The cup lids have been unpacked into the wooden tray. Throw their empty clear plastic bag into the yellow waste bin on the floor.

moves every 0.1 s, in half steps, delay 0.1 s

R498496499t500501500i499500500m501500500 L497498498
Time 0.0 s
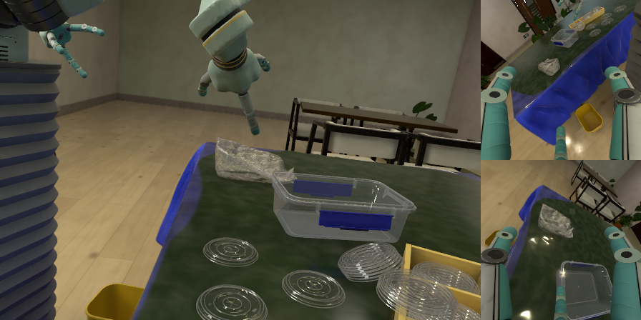C513 R501515457519548586598497480142t500418647i571541647m429541647e484435453 L383506556585541466463499407142t500582647i571459647m429459647e277519554

R497500510497500498500t500503501i496498502m504498502
R497504530492498497500t500510503i487492504m513492504
R496510558486498492500t500502501i497498501m503498501
R496514583480498490500t500510502i487492503m513492503 L497498500
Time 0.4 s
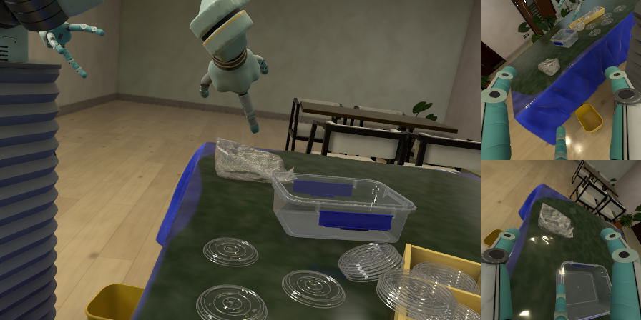C513 R501516459520550585598496480132t500424649i563537649m437537649e483435455 L383506555585541466463499407142t500582647i571459647m429459647e277519554

R495522605474496488500t500499498i504502497m496502497
R493528621471496485500t500499498i503502497m497502497
R493532631468496486500t500499498i504503497m496503497
R492536635467496484500t500504500i497498500m503498500
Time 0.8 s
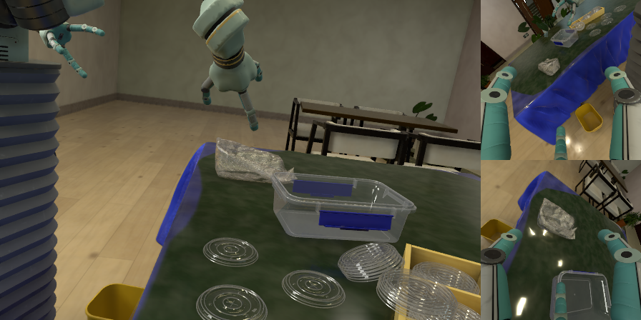C513 R501520476522560577598486483131t500425647i564537648m436537648e476439478 L383506556585541466463499407142t500582647i571459647m429459647e277519554

R492540635467496484500t500515502i483490503m517490503e349622699
R492544635468494483500t500504500i498498500m502498500e333646677
R493548634469494484500t500509500i490494501m510494501e326664646
R493550634469494484500t500496498i504503497m496503497e324678614
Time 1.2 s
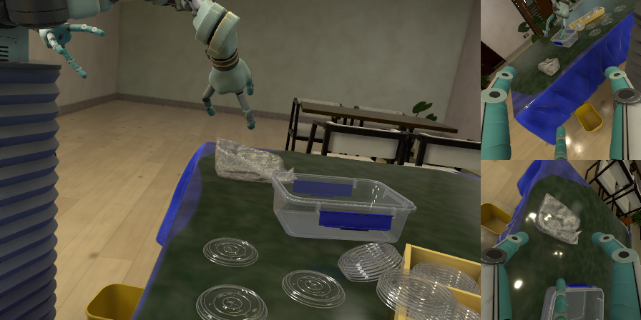C513 R501527497526571565596475489112t500434648i555532649m445532649e455456510 L383507556585541466463499407142t500582647i571459647m429459647e277519554

R492552625471496485500t500499499i502502498m498502498e333668579 Le503502500
R492552612474496485500t500504500i495497500m505497500
R493546591480496487500t500516500i481489500m519489500
R495536569485498491500t500505500i497498500m503498500
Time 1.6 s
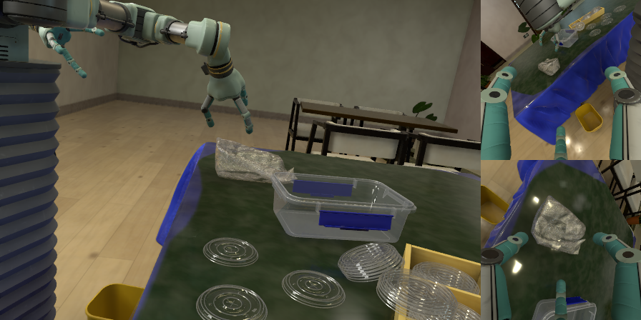C513 R500536516530579553594466497107t500437647i553531648m447531648e429482526 L382506556585541466463499407142t500582647i571459647m429459647e277519554

R497524543490498493500t500495499i507504498m493504498
R499512522
hold
hold
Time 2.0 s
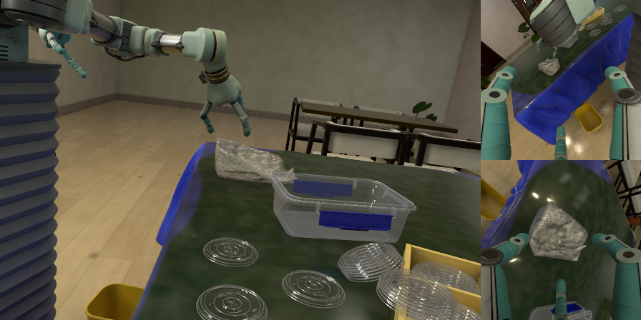C513 R500540524533581549593462500109t500437647i554531647m446531647e418493527 L382506556585541466463499407142t500582647i571459647m429459647e277519554

R501498498i501500500m499500500
hold
R501502498
R502516501
R501536506
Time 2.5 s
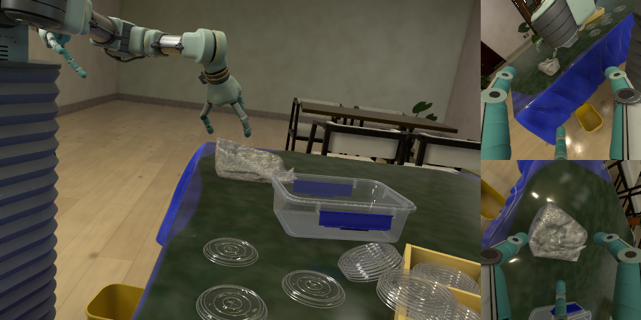C513 R500541524533581549593462500112t500436647i556532646m444532646e418493527 L382506556585541466463499407142t500582647i571459647m429459647e277519554

R501558511
R503576515
R504584518
R504588518
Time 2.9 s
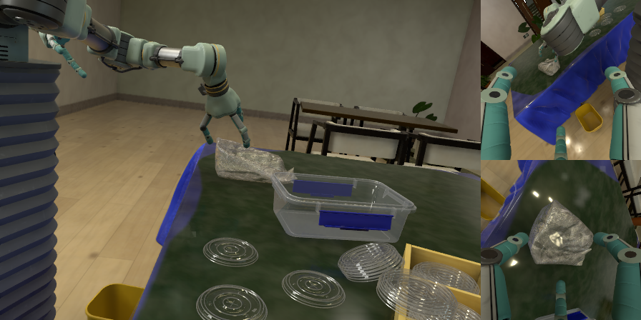C513 R500550526533581549593462500112t500436647i556532646m444532646e417500526 L382506556585541466463499407142t500582647i571459647m429459647e277519554

R502582517
R502574514t500502500i499500500m501500500
R501560511t500505500i493496501m507496501
R501546508i496498500m504498500
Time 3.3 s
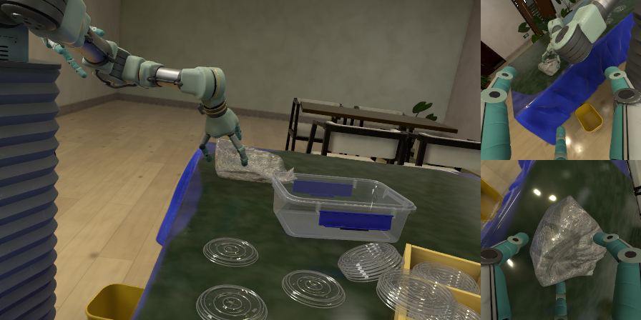C513 R501563529533581549593462500111t500437647i555532646m445532646e415511523 L382506556585541466463499407142t500582647i571459647m429459647e277519554

R502530504t500507500i499500500m501500500
R502518501t500503500i495497500m505497500
R501512498t500499500i496498500m504498500
R501508498t500506500i490494500m510494500
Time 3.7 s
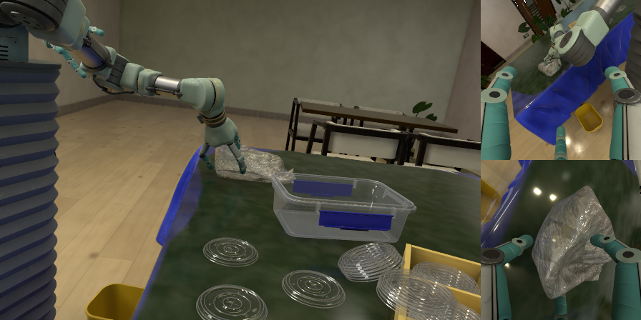C513 R501569530533581549593462500099t500443647i550529647m450529647e414515522 L382506556585541466463499407142t500582647i571459647m429459647e277519554

R500506497t500510500i490494500m510494500
R500506497t500510500i490494500m510494500
R500506497t500507500i490494500m510494500
R500506497t500509500i490494500m510494500
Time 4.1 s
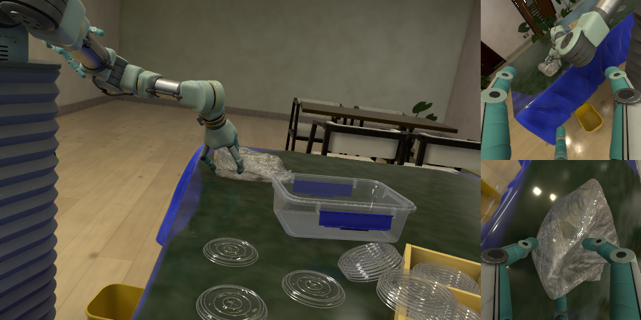C513 R501570530533581549593462500076t500452647i539523647m461523647e414516521 L382506556585541466463499407142t500582647i571459647m429459647e277519554

R500506497t500511500i489494500m511494500
R500506497t500512500i489494500m511494500
R501506498t500512500i489494500m511494500
R501506498t500505500i495497500m505497500
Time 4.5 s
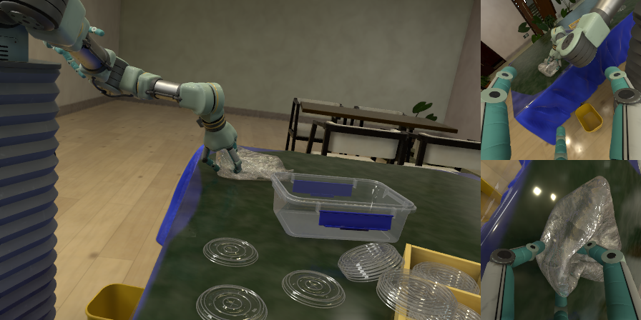C513 R501572530533581549593462500048t500465647i527515647m473516647e414517521 L382506556585541466463499407142t500582647i571459647m429459647e277519554

R501506498t500505500i495497500m505497500
R500504497t500505500i495497500m505497500
R500502497t500505500
R500500497t500505500i495497500m505497500
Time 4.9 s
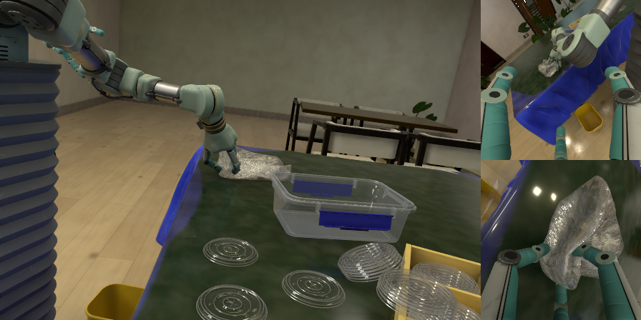C513 R501573530533581549593462500033t500472647i520512647m480512647e414518521 L382506556585541466463499407142t500582647i571459647m429459647e277519554

Rt500505500i495497500m505497500
Rt500505500i495497500m505497500
Rt500505500i495497500m505497500
Rt500505500i495497500m505497500
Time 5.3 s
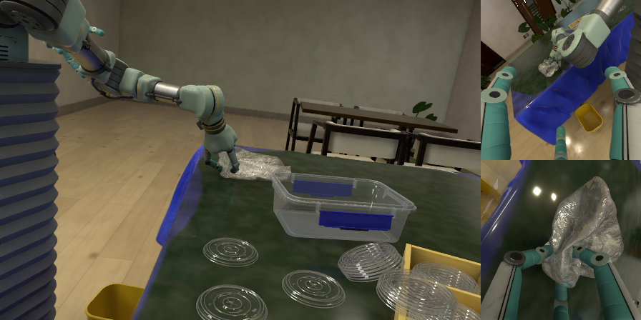C513 R501573530533581549593462500021t500478647i515508647m485509647e414518520 L382506556585541466463499407142t500582647i571459647m429459647e277519554

Rt500505500i495497500m506497500
Rt500505500i494497499m506497499
Rt500505500i494497499m506496499
Rt500505500i495497499m506496499
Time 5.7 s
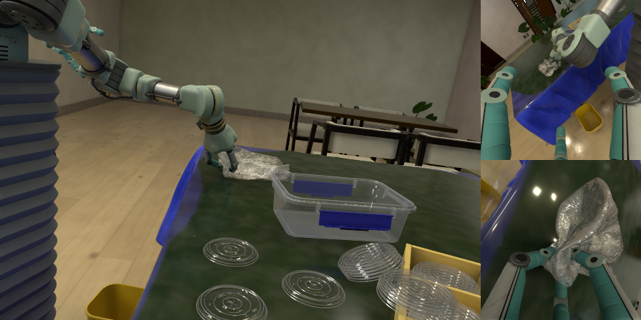C513 R501573530533581549593462500008t500484647i509505647m491506647e414518520 L382506556585541466463499407142t500582647i571459647m429459647e277519554

R501496496t500506500i495497500
Rt500506500i494497500m506497499
Rt500507499i493497499
R500496497t500508499i493497498m503498498
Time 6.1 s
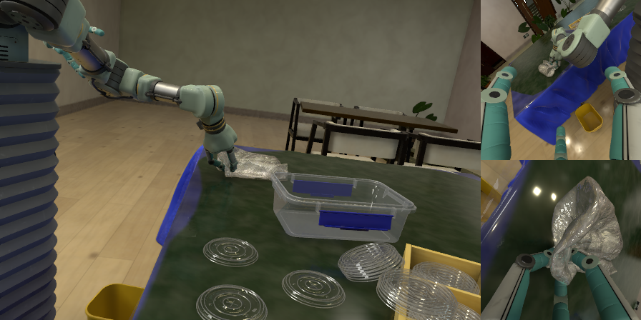C513 R501573530533581549593462500003t500489648i507503649m492504649e414518520 L382506556585541466463499407142t500582647i571459647m429459647e277519554

Rt500505497i493497496m507496496
Rt500510495i486492492m514492492
Rt500515492i480488487m520488488
Rt500518490i477487484m523487485
hold
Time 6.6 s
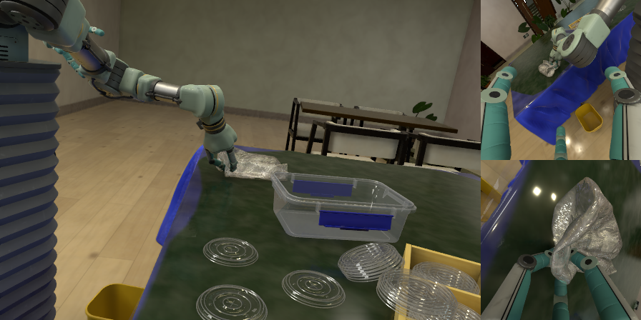C513 R501573530533581549593462500001t500490648i507503649m492504649e414518520 L382506556585541466463499407142t500582647i571459647m429459647e277519554

hold
hold
R500484497500500503500
R500466497501502506500
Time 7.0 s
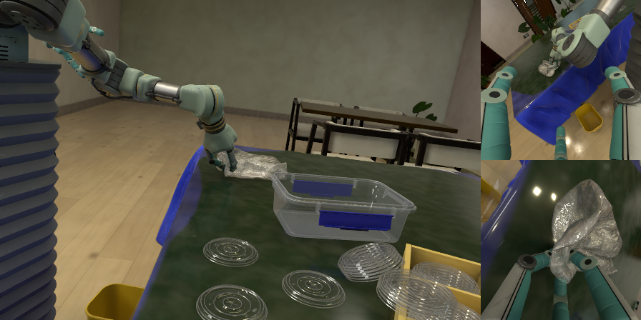C513 R501573530533581549593462500001t500490648i507503649m492503649e414518520 L382506556585541466463499407142t500582647i571459647m429459647e277519554

R496438502503502510500
R488418506505502514500
R473402515507502518500e506412528
R458396525507502520500
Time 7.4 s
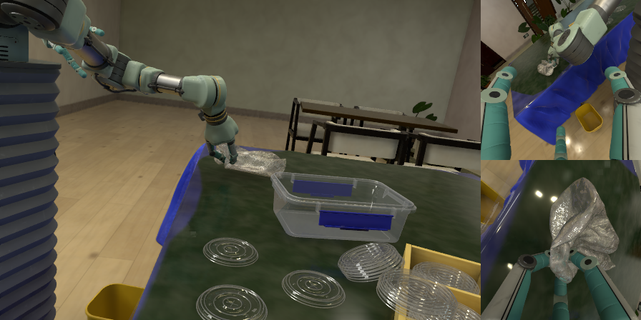C513 R500566531530582549594466499001t500490648i507503649m492503649e416512523 L382506556585541466463499407142t500582647i571459647m429459647e277519554

R437402540506502522500
R427414545506502522500e457402523
R433434541505502519500e465368519
R443454534503502515500e476354512 Le502498501
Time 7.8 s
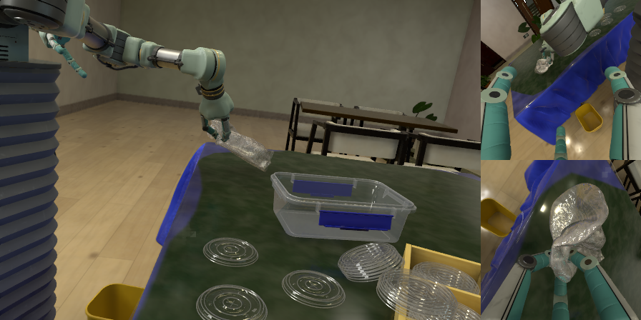C513 R492550536521583552597477497001t500490648i507503649m492503649e412497527 L382506556585541466463499407142t500582647i571459647m429459647e277519554

R452466529503500512500e490356503
R461480521e492394497
hold
R489492504500500503500
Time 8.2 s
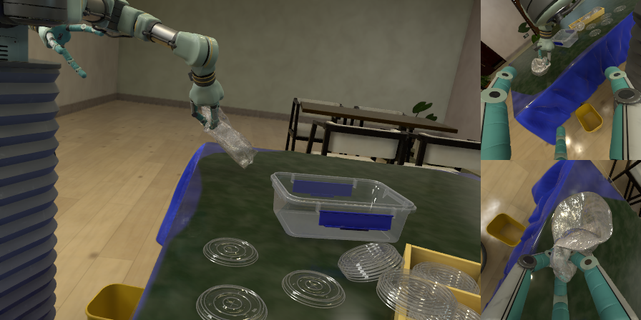C513 R483544542515583554599484496001t500490648i507503649m492503649e409475528 L382506556585541466463499407142t500582647i571459647m429459647e277519554

hold
hold
hold
hold
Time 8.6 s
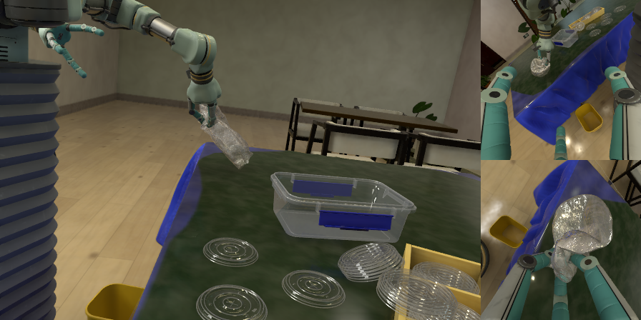C513 R481544542515583554599485496001t500490648i507503649m492503649e409471528 L382506556585541466463499407142t500582647i571459647m429459647e277519554

hold
hold
hold
hold
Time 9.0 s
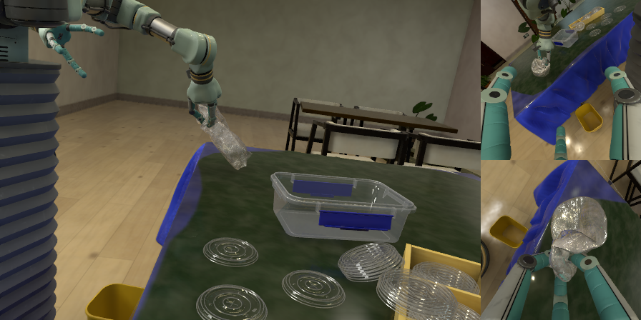C513 R481544542514583554599486496001t500490648i507503649m492503649e409471528 L382506556585541466463499407142t500582647i571459647m429459647e277519554

hold
hold
hold
hold
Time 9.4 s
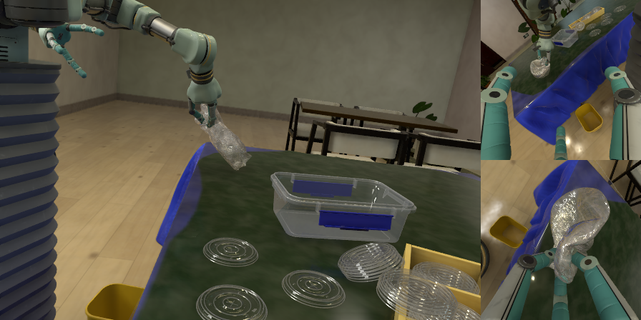C513 R481544543514583554599486496001t500490648i507503649m492503649e409471528 L382506556585541466463499407142t500582647i571459647m429459647e277519554

hold
hold
hold
R501498498
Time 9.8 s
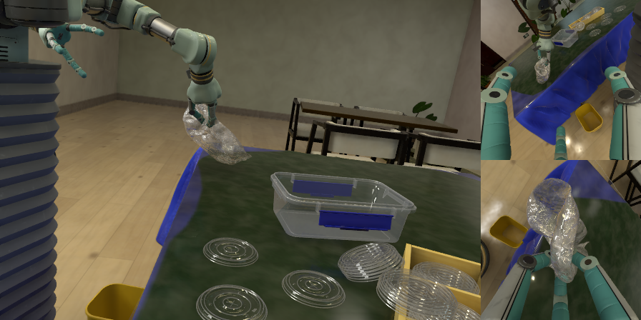C513 R481544542514583554599486496001t500490648i507503649m492503649e409471528 L382506556585541466463499407142t500582647i571459647m429459647e277519554

hold
hold
hold
hold
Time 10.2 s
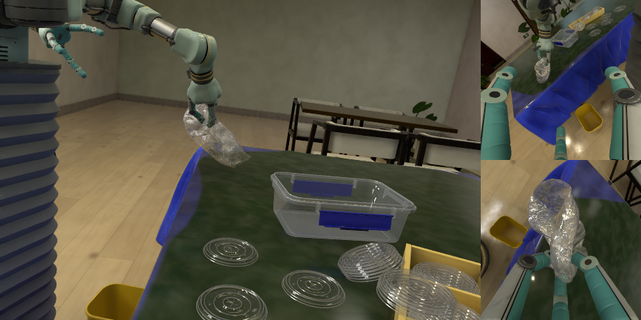C513 R481544542514583554599486496001t500490648i507503649m492503649e409471528 L382506556585541466463499407142t500582647i571459647m429459647e277519554

hold
hold
hold
hold
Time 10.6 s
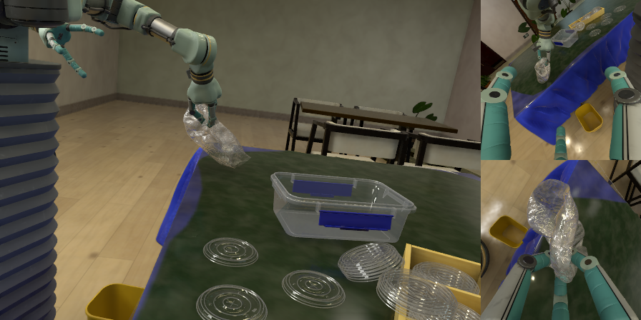C513 R481544542514583554599486496001t500490648i507503649m492503649e409471528 L382506556585541466463499407142t500582647i571459647m429459647e277519554

hold
hold
hold
hold
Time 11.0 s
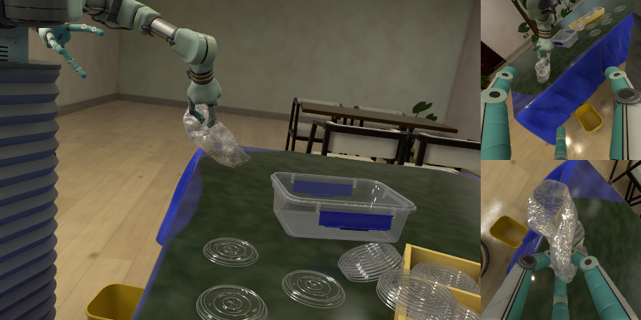C513 R481544542514583554599486496001t500490648i507503649m492503649e409471528 L382506556585541466463499407142t500582647i571459647m429459647e277519554

hold
hold
hold
hold
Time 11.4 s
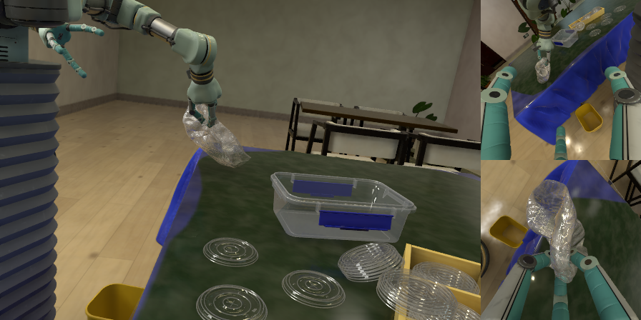C513 R481544542514583554599486496001t500490648i507503649m492503649e409471528 L382506556585541466463499407142t500582647i571459647m429459647e277519554

hold
R489486501502500507500e505474496
R475474509505498514500e509446492
R457456517507498523500
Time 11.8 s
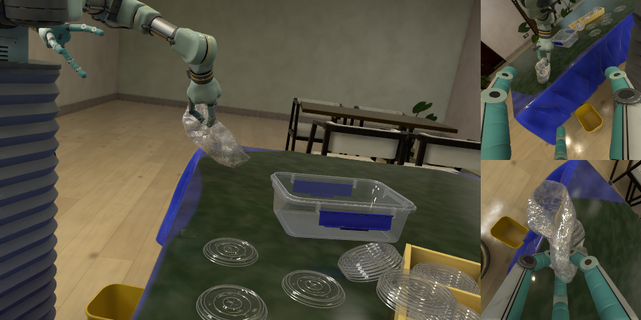C513 R481543543513583554599487496001t500490648i507503649m492503649e409471528 L382506556585541466463499407142t500582647i571459647m429459647e277519554

R440448525508496532500
R421446530508496539500
R407454532510494543500
R396480531512494547500e496460489
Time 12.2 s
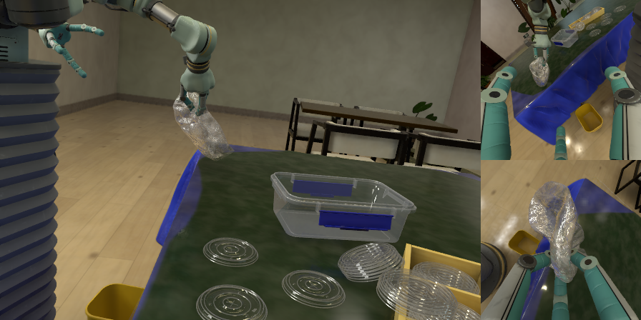C513 R470535547498582558600504497001t500490648i507503649m492503649e409459526 L382506556585541466463499407142t500582647i571459647m429459647e277519554

R393512524510494546500
R399552516505496536500e495512504
R411584504498498526500e490532510
R425610495492500517500e492548514
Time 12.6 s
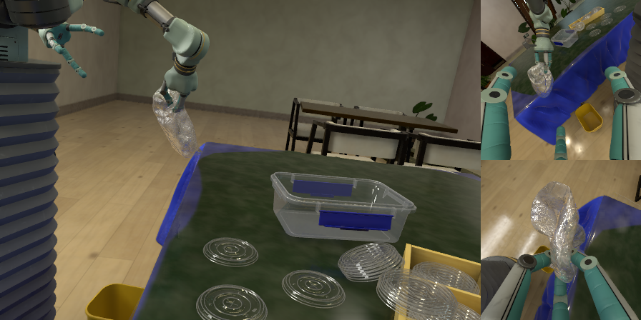C513 R453538552479576561596527500001t500490648i507503649m492503649e407455525 L382506556585541466463499407142t500582647i571459647m429459647e277519554

R439622488488502509500e499560514
R451630485488502506500e501574516
R459634481488502506500e503586515
R463636479488504506500e503598512
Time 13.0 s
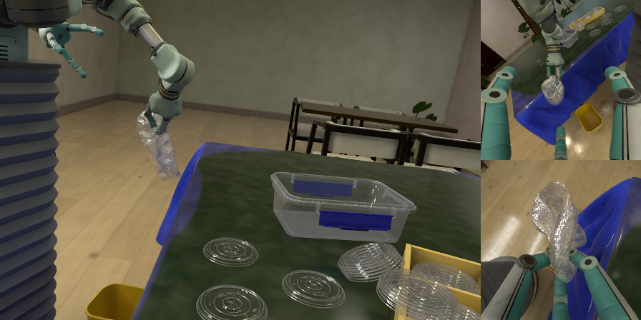C513 R443558550474578556595532498001t500490648i507503649m492503649e406463527 L382506556585541466463499407142t500582647i571459647m429459647e277519554

R463636479488504506500e503598510
R463636479486504505500e499602504 Le502498501
R465634480486502505500
R463636479486502505500
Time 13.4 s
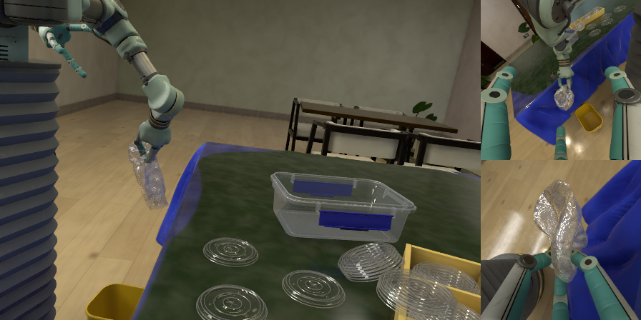C513 R437580547473581551593535494001t500490648i507503649m492503649e407478528 L382506556585541466463499407142t500582647i571459647m429459647e277519554

R463634479488502506500
R463634479488502506500
R465634480488502506500e502604481
R465636480486504505500e506604476
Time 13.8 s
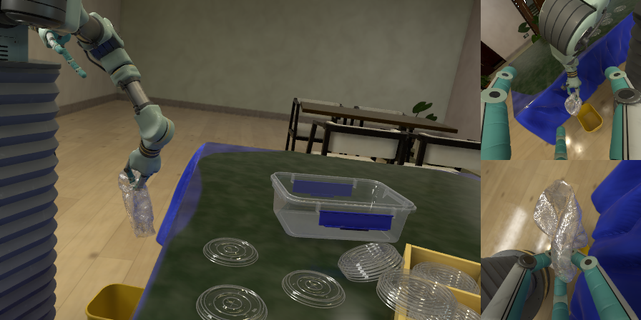C513 R431602544470584545592538490001t500490648i507503649m492503649e406495527 L382506556585541466463499407142t500582647i571459647m429459647e276518554

R467636480486504505500t500517491e500606470
R471636482489502504500e504612462
R477636484
R487630487
